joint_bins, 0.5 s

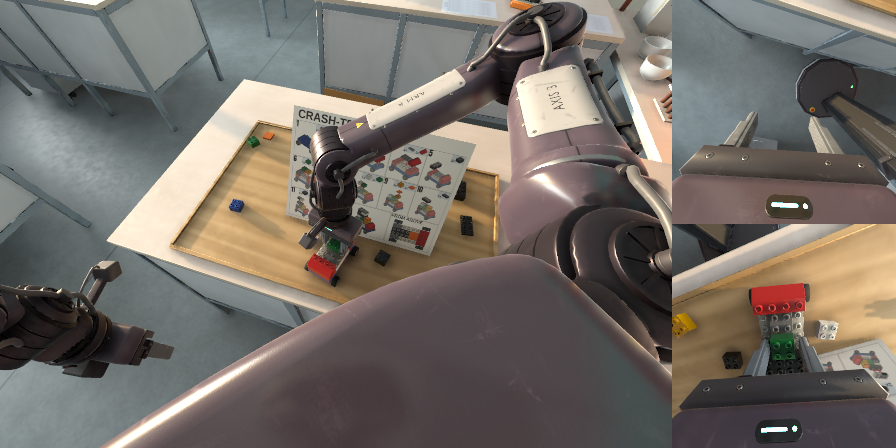R joints 96 46 -122 118 -63 -9 41, 374 -185 84, 0 0 -100, 88 47 0, 42. L joints 118 59 -128 136 -70 0 -57, 329 224 169, 0 0 -100, -63 -78 0, 74. Torso joints 882. Base. Head -30 59. Camera 114 -34 678, 44 -26 -86, -51 -86 0

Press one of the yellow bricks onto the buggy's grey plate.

166 141 139 143 100 160 134 85 129 128 129 129 127 129 128 171 126 128 128 128 128 128
